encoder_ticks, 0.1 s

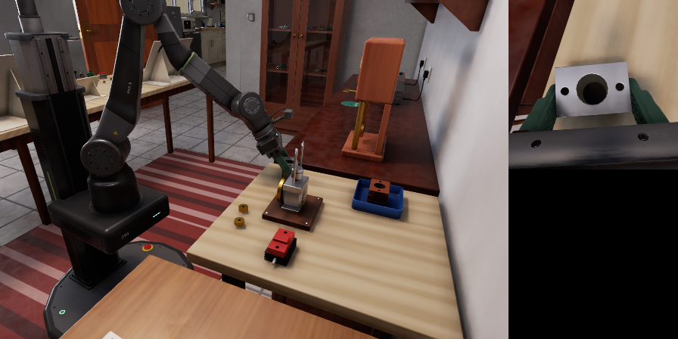R joints -37 28 101 -22 17 31, 547 266 32, 51 26 -82, 44 -90 -1, 70. Torso joints 258. Base. Camera 871 -540 448, -43 78 -45, 87 49 2
1623,2372,3202,1796,2236,2397,70,258,0,0,2048

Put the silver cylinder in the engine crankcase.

1623,2362,3192,1820,2255,2372,60,258,0,0,2048
